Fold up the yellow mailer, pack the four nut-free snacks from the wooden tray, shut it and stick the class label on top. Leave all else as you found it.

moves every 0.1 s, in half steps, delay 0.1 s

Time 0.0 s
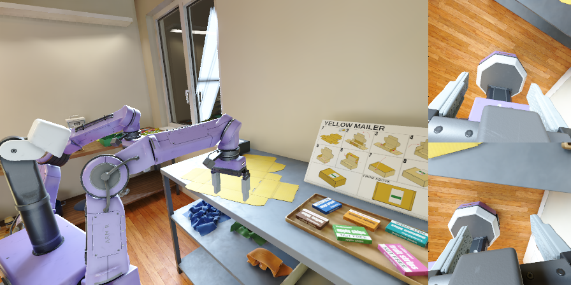C516 R507587400500600500584500445094e435544358 L415579452500600500584500446094e337553444

hold
R500498500 L500498500
R500492500e500492500 L500492500e500492500
R500484500e500484500 L500484500e500484500
R500474500e500474500 L500474500e500474500
R500466500e500464500 L500466500e500464500
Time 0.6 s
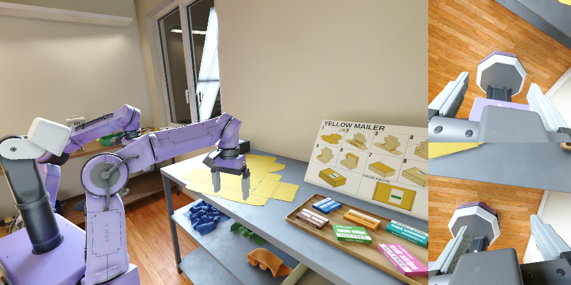C516 R507586400500600500584500445094e435543358 L415577452500600500584500446094e337552444

R500456500e500456500 L500456500e500456500
R500448500e500448500 L500446500e500448500
R500438500e500444500 L500438500e502442498
R500430500e502440498 L500430498e504438494
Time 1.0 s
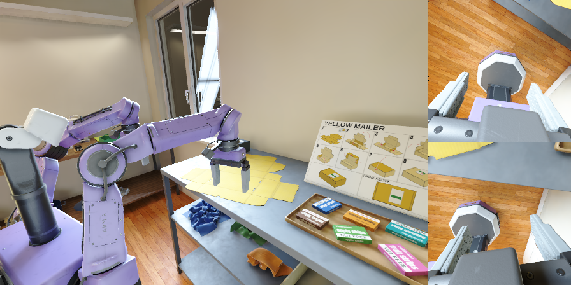C516 R507579400500600500584500445094e435537358 L415570452500600500584500446094e337546443

R500430500e502440498 L500430498e504438494
R500436500e502440498 L500436498e502440496
R500442500e500442500 L500442500e500442500
R500444500e500442500 L500444502e498442500
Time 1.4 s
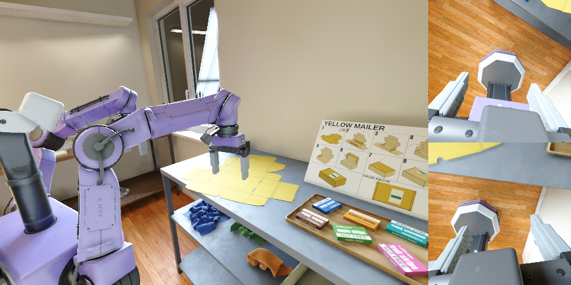C516 R507569400500600500584500445094e436527358 L415561452500600500584500446094e337536443

R500442500e500442500 L500442502e500442500
R500440500e500442500 L500440500e500442500
R500442500e500442500 L500442500e500442500
R500442500e500442500 L500442500e500442500
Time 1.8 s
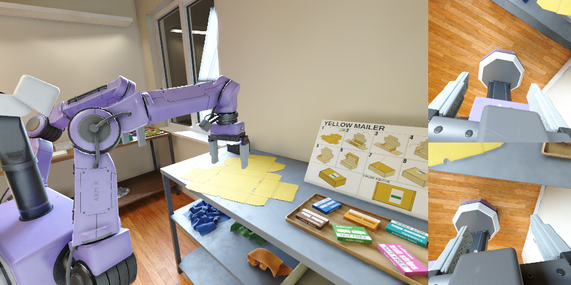C516 R507559400500600500584500445094e436518358 L415551452500600500584500446094e337527443

R500444500e500442500 L500444500e498442500
R500440500e500442500 L498442500e500442500
R500442500e500442500 L498442500e500442500
R500442498e500442500 L500442500e500442500
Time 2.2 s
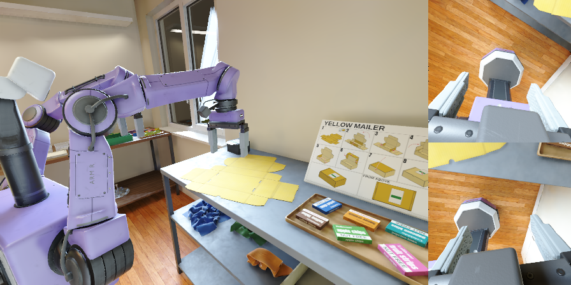C516 R507551400500600500584500445094e436509358 L415543452500600500584500446094e337518443

R500444500e498442500 L500444500e500442502
R500442500e498442500 L500442500e500442500
R500442500e500442500 L500442500e500442500
R498442500e500442500 L500442500e500442500
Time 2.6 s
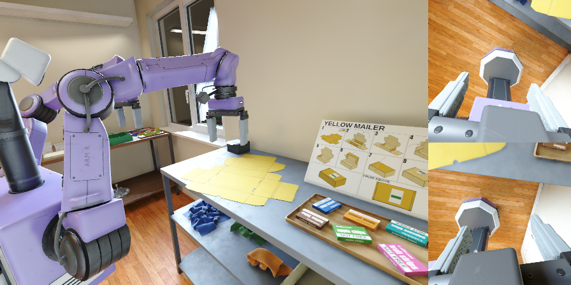C516 R507541400500600500584500445094e436500358 L415533452500600500584500446094e337509443

R498442500e500442498 L500442500e500442500
R500442500e500442500 L500442500e500442500
R500440500e500442500 L500442500e500442500
R500442500e500442500 L500444500e500442502
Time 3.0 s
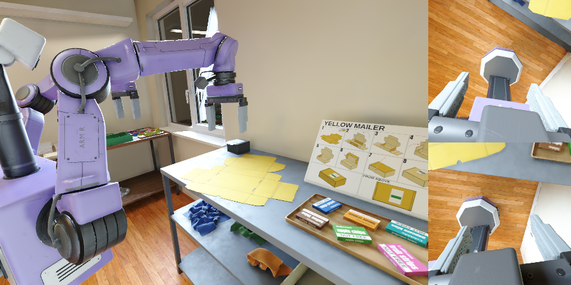C516 R507532400500600500584500445094e436491358 L415524452500600500584500446094e337500443

R500442500e500442500 L500442500e500442500
R500442500e500442500 L500442498e500442500
R500442500e500442500 L500442498e500442500
R500444500e500442500 L500442500e500442500
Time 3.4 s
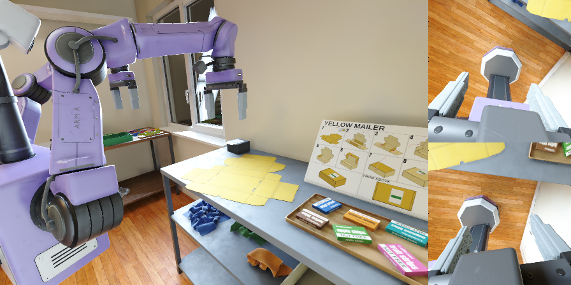C516 R507523400500600500584500445094e436482358 L415515452500600500584500446094e337491443

R500442498e500442500 L500442500e500442500
R500442500e500442500 L500440500e500442500
R500442500e500442500 L500442500e500442500
R500442500e500442500 L500442500e500442500
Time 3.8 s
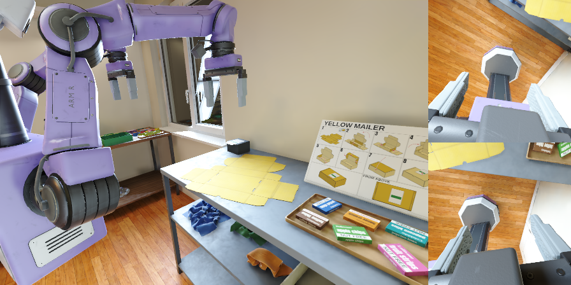C516 R507515400500600500584500445094e436473358 L415507452500600500584500446094e337482443

R500442500e500442500 L500442500e500442500
R500442500e500442500 L500442500e500442500
R500444500e498442500 L500444500e498444502
R500450500e496442502 L500450500e496446506
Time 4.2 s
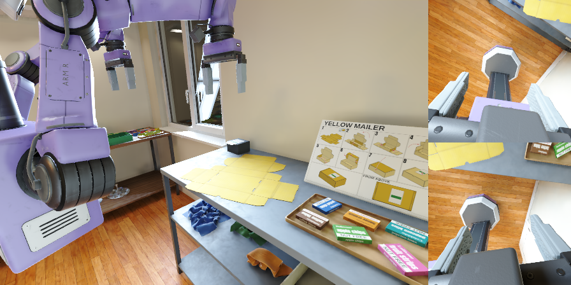C516 R507505400500600500584500445094e436464358 L415496452500600500584500446094e337473443

R500460500e496448502 L498460500e494452508
R500470500e496460502 L498470500e496462506
R498480500e498474500 L500480500e498476502
Re498488500 L500488500
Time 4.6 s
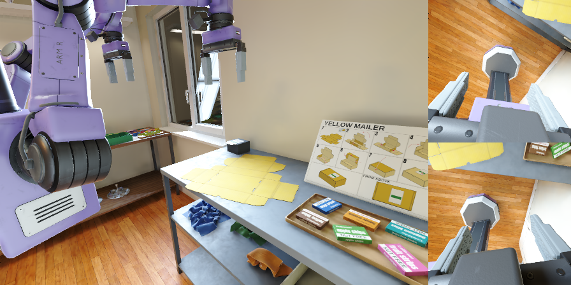C516 R507499400500600500584500445094e435456358 L415490452500600500584500446094e337465444

hold
hold
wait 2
R500510500496502502500
R502536500490502507500e518500503
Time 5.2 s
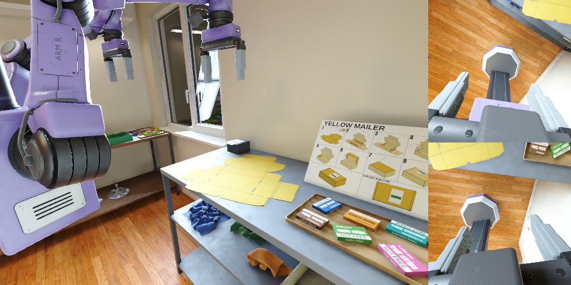C516 R507498400500600500584500445094e435454358 L415489452500600500584500446094e336463444

R500574500481506511500e536502504
R496614500471506516500e556504505
R488648499461506518500e575508508
R476676495453502519500e591514511
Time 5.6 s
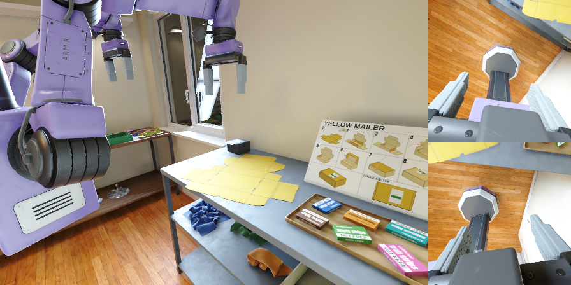C516 R507509400494599489582499443094e439454359 L415489452500600500584500446094e336463444

R462692494449496515500e605522512
R446700493450488511500e617532510
R430696496458480504500e624542505
R414684505472472499500e626552499
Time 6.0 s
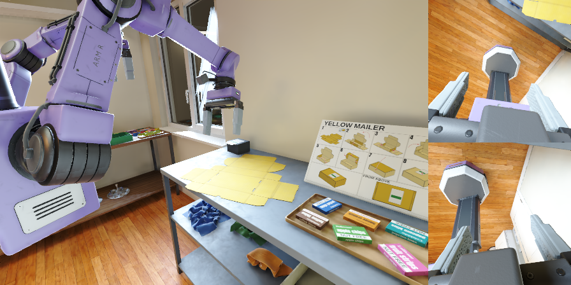C516 R501539399486592463584491446094e455457361 L415489452500600500584500446094e336463444

R405664515488466495500e626560493
R398640531506464494500e621568486
R394612548524464493500e615572480
R397582564540470496500e605574472
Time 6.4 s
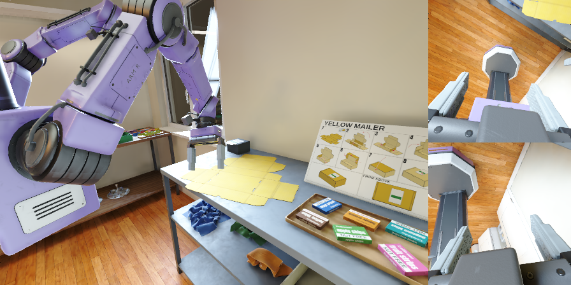C516 R486566402495588453591485462094e474466361 L415489452500600500584500446094e336463444

R402552575552476497500e592572467
R412526579556484501500e580568464
R424506576556490503500e566562464
R439490567550496503500e552552467
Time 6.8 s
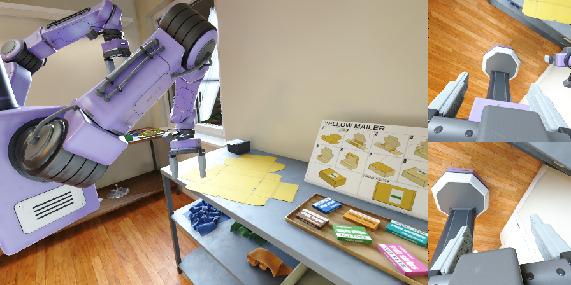C516 R471574413502597476596491472094e489477357 L415489452500600500584500446094e336463444

R455484552542498504500e539542472
R470484538530500502500e525528479
hold
hold
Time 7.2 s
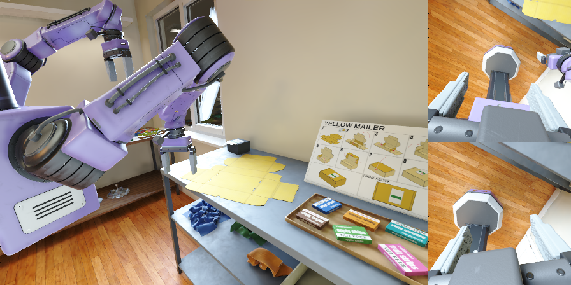C516 R464573421501600498596499472094e496484352 L415489452500600500584500446094e336463444

R498498502502500502500
R500500500
R500500500
hold
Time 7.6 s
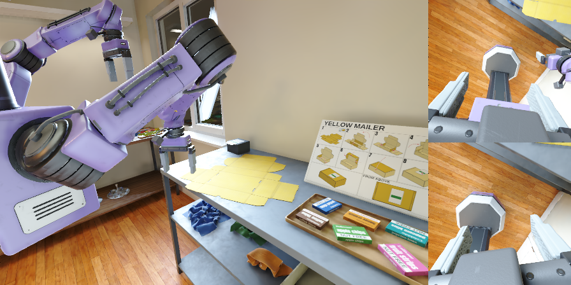C516 R464572422500600500596500472094e497485352 L415489452500600500584500446094e336463444

hold
B505500497
B516500491
L502500502 B530500482
B543499474
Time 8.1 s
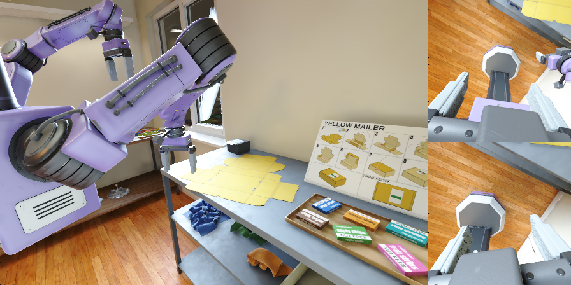C516 R465572422500600500596500471094e498485352 L416489453500600500583500445094e339463446

R508506508 B553498467
B561498463
L506500500 B565498462
B567498461
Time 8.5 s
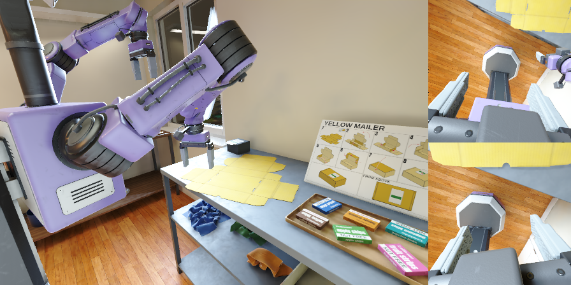C516 R483572431500600500593500463094e509485358 L437489466500600500578500438094e358463465

B566497460
B561498463
B554498469
B543499476
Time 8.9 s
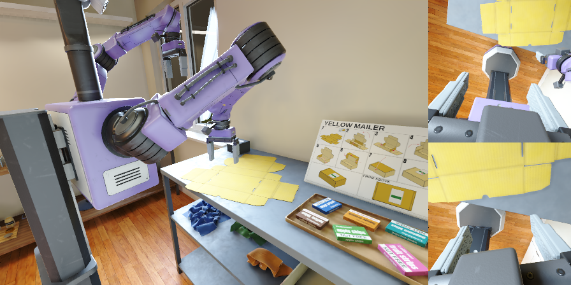C516 R507572441500600500588500453094e525485365 L465489480500600500571500430094e387463488

L492498494 B531499481
B517499490
L490496495
hold
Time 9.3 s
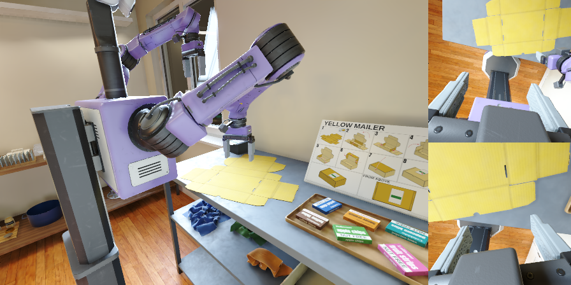C516 R520573445499600500585500448094e533485368 L481490487499600500567500426094e402463498

hold
L498500500
hold
hold
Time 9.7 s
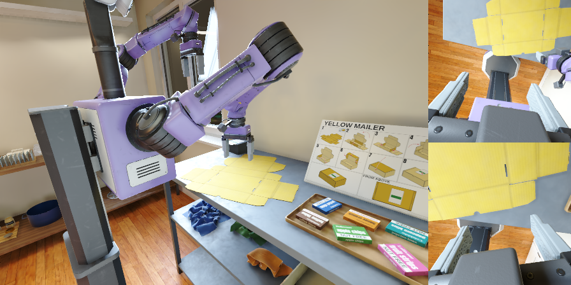C516 R519572444500600500585500448094e533485368 L479489486500600500567500426094e402463498

hold
hold
R498504500500500500483 L486550497500494500483 B500500500
R500510500500500500469 L474602497502490502467e464528548
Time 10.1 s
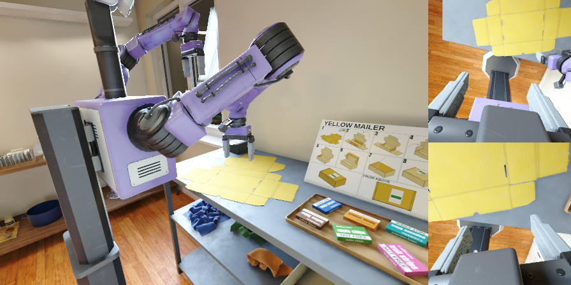C516 R519572444500600500585500448094e533485368 L480489486500600500567500426094e402463498

R500516502 L464648498502486502500e453544565
R500516502500500500486 L458662498502484502486e455550566
R500516502 L456666496502484502500e461552560
R500516500500500500487 L456666492502486502487e467552556
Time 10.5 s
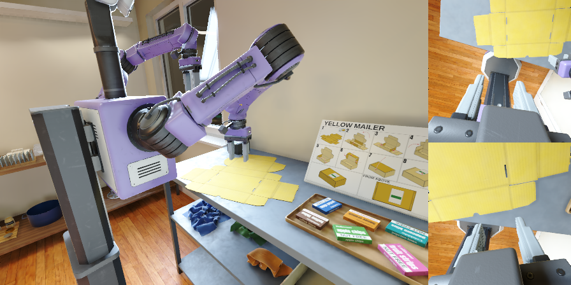C516 R519574444500600500585500448049e534486368 L476507486499600501572501430047e396468506

R500516498 L458666492500486502500e475552551
R500518500500500500487 L458668492500486502489e480552547
R500518500 L458668494500486502500e488554543
R500520502500500500489 L456668494502488502489e494556540
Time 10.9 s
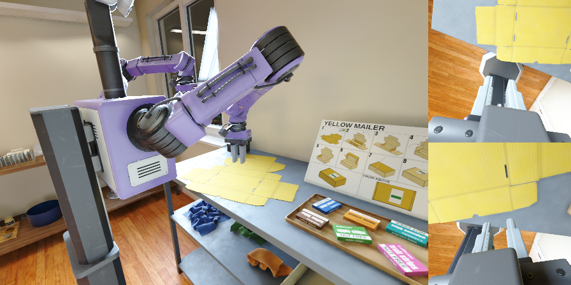C516 R519577444500600500585500448023e534487369 L469534485498600502577503436023e392477515

R500524500 L456666494502488502500e502558538
R500528500500500500495 L458666492502488502495e508558538
R500538500 L462658492500488500500
R500546500500500498495 L466652494500490500495
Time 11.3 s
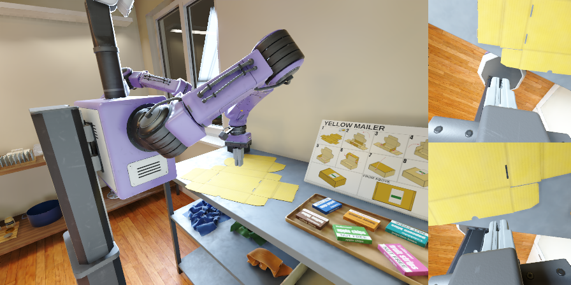C516 R519580445500600500585500448004e535488371 L462560484496600503581505442004e392485521

R500558500 L474644497500492500500e529556524
R500568500 L478640497e539560522
R500580500 L486636497500496500500e545564520
R500592500 L492632498e549564515
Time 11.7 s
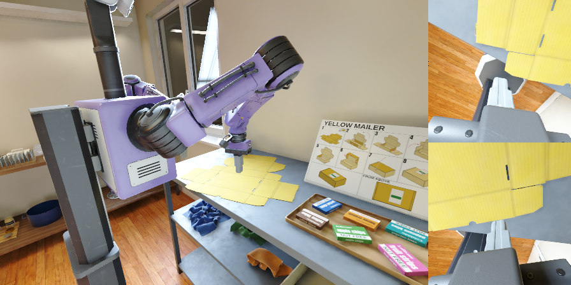C516 R519588445500600500585499448000e536491374 L457584484496600503584505446000e396494525

R500604500 L496626500e549566511
R500606500 L498616500500498500500e548564507
R500580498 L500584500e532548506
R500546500
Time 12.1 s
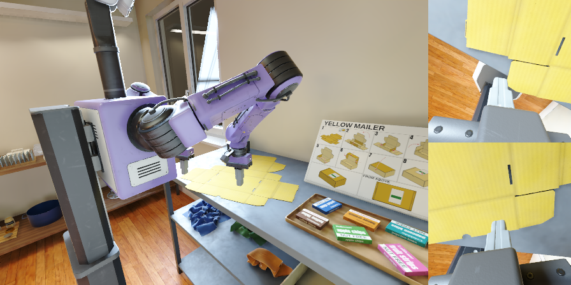C516 R519604445500600500585499448000e538498380 L456604483495600502585505447000e404504527

hold
hold
hold
hold
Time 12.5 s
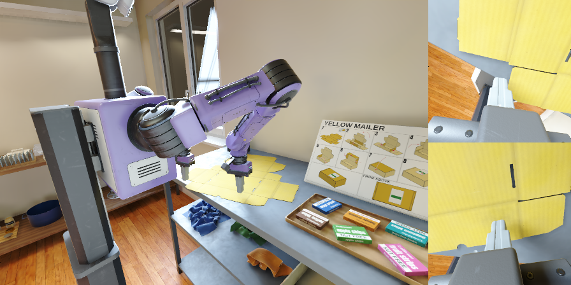C516 R519610445500600500585500448000e539501383 L456610483495600502585505448000e407508527

R502518500 L502518500
R502536500 L502532498
R502542500e505530514 L502538496
R500538500 L504530496
